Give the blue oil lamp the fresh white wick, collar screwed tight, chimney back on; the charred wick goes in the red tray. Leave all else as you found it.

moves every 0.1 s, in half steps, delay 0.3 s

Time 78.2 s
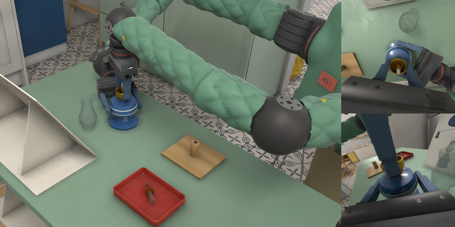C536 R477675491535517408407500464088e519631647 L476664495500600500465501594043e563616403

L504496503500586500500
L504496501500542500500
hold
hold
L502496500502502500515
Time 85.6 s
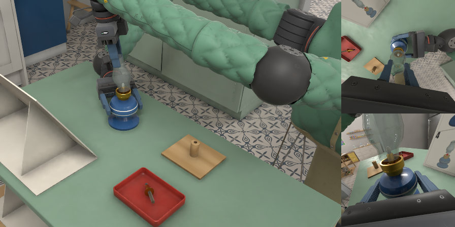C536 R478675490535517408407500464088e518630647 L473639495519598498508500600030e562596417

L514504498502500516500
L521504495503500525500
L523504497502500527500e516498458
L516500498501500518500e509498477
Le497504504
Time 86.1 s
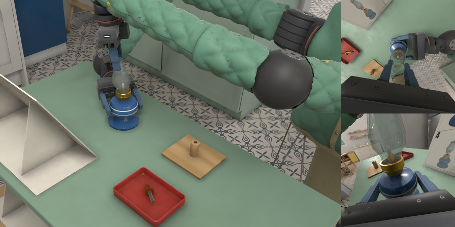C536 R478675490535518408407500464088e518630647 L474641495511599499508500600030e565596410

hold
hold
R502496500500500500522 L504498499502500500529
L504498499
hold
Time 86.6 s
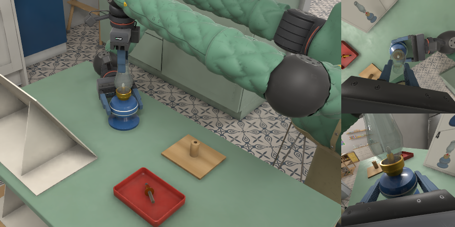C536 R478675490535518408407500464088e519631647 L476642495500600500508500600030e567595406

hold
R501496504 L504492501
R492494525 L504476501
R482492552 L502456498
R475486577 L502436500e499476524
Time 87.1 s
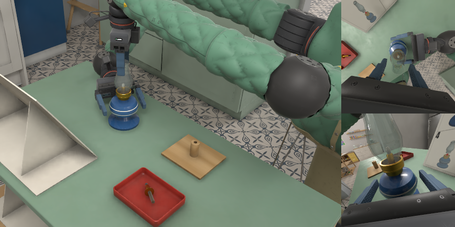C536 R478675490535517408407500464110e518630647 L476642494500600500508499600059e567595406

R469480592 L504420501
R466470596 L504416501
R467466590 L502422498e497476532
R471466579 L502430498e499474532
R479474560 L504448499
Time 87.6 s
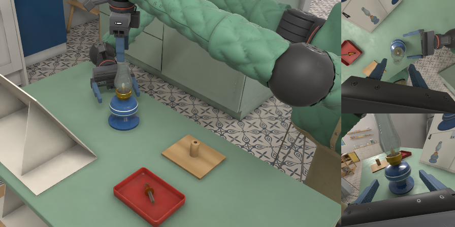C536 R471673507535517408407500464110e527634655 L476629495500600500508500600059e568588408

R490484531 L504472499
L502488498
R502496498
hold
hold
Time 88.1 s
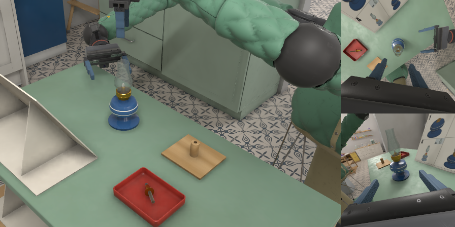C536 R464666526535517408407500464110e535637662 L476614494500600501508499600059e570581411

hold
hold
L504498501
hold
L504496501
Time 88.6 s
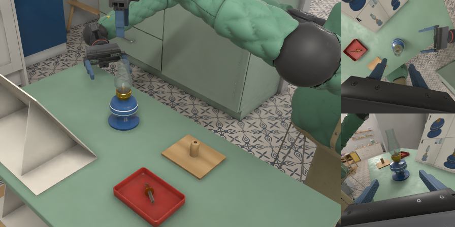C536 R464666526535517408407500464110e536637662 L476614495500600500508500600059e570581411

hold
hold
hold
hold
hold
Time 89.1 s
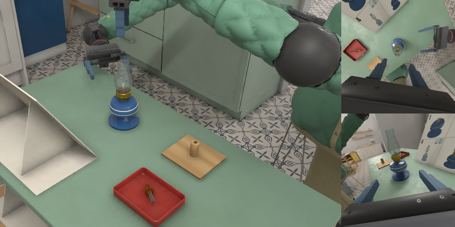C536 R464666526535517408407500464110e536637662 L476614495500600500508500600059e570581411

hold
hold
hold
hold
hold
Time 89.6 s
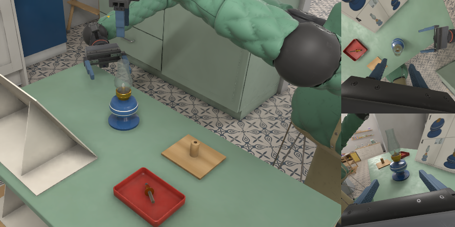C536 R464666526535517408407500464110e536637662 L476614495500600500508500600059e570581411

done
